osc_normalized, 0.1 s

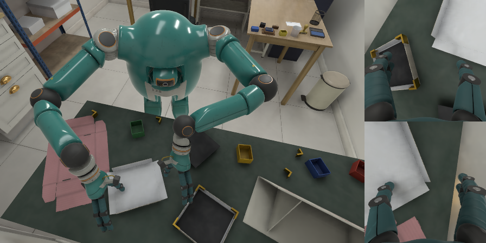R 650 -197 45, 40 30 -87, 92 -15 37, 126, tips 0 -74 145, 12 74 147, -12 74 147. L 604 16 63, 49 -14 -86, -80 -46 -39, 126, tips 0 75 145, 12 -74 147, -12 -74 147. Base. Camera 827 -8 749, -59 8 -80, 9 100 4

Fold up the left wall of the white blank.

[0.000, 0.000, 0.000, 0.000, 0.000, 0.000, -1.00, 0.000, 0.000, 0.000, 0.000, 0.000, 0.000, 0.000, 0.000, 0.000, 0.000, 0.002, -0.025, 0.000, 0.000, 0.000, -1.00, 0.000, 0.000, 0.000, 0.000, 0.000, 0.000, 0.000, 0.000, 0.000, 0.000, 0.000, 0.000]
